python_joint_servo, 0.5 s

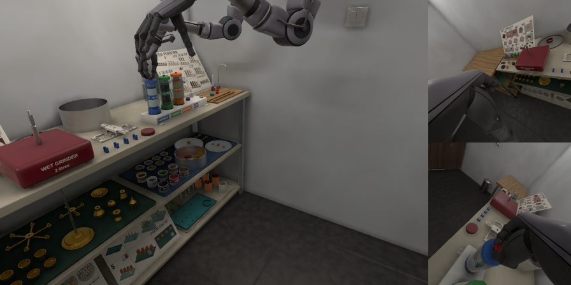R joints 13 11 89 32 -72 -36, 536 -281 1035, -1 0 -100, 82 57 -1, 12, tips 15 34 124, 22 60 125, 5 61 124, -12 43 56, -28 40 51. L joints 19 3 107 3 -89 1, 553 285 1184, 0 0 -100, -100 0 0, 96, tips 15 12 123, 26 -105 124, 5 -106 125, -16 -106 122, -40 -102 103. Torso joints 716. Base. Camera 672 936 1252, -30 -85 -42, -94 35 -3
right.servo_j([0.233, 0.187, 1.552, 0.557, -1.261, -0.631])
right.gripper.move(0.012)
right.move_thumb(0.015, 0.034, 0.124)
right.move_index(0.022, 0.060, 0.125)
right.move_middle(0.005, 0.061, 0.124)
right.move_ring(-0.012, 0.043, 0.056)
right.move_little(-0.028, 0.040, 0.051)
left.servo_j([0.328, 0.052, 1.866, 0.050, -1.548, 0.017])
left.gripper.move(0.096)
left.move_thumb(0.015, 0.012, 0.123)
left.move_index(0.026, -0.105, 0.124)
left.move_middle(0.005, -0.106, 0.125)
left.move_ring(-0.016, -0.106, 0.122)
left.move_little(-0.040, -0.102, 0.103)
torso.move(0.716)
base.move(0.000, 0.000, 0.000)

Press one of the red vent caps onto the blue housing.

right.servo_j([0.233, 0.185, 1.530, 0.558, -1.242, -0.644])
right.gripper.move(0.000)
right.move_thumb(0.017, 0.057, 0.115)
right.move_index(0.021, 0.048, 0.121)
right.move_middle(0.005, 0.051, 0.120)
right.move_ring(-0.012, 0.042, 0.056)
right.move_little(-0.027, 0.040, 0.051)
